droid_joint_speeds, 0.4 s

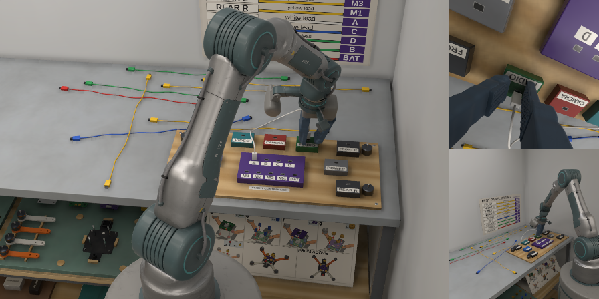R joints 52 28 105 15 41 -48, 407 -412 822, 20 1 -98, 24 97 6, 21. Torso joints 26. Base. Camera -881 94 1964, 74 -17 -65, -24 -97 -3

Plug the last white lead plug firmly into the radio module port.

[-0.14, 0.16, -0.34, -0.46, 0.49, 0.61, 0.76, 0.000, 0.000, 0.000, 0.000]
